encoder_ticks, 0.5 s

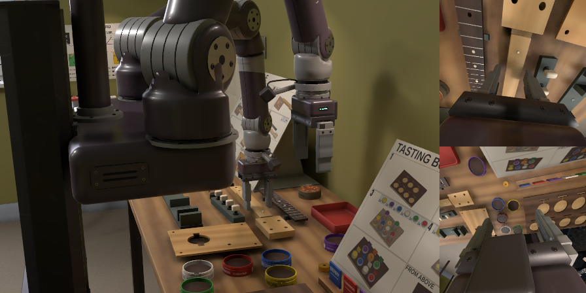R joints -38 24 27 102 0 28 38, 349 38 256, 0 0 -100, 0 -100 0, 94. L joints 36 68 17 87 0 8 53, 368 417 33, 0 0 -100, -100 1 0, 50. Torso joints 860. Base. Camera -103 -934 549, 26 94 -24, 96 -27 -3
1614,2316,2355,3204,2047,2365,2483,94,2463,2827,2237,3034,2044,2143,2656,50,860,0,0,2048

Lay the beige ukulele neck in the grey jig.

1614,2316,2356,3205,2047,2364,2483,94,2463,2859,2238,3007,2043,2134,2656,50,860,0,0,2048
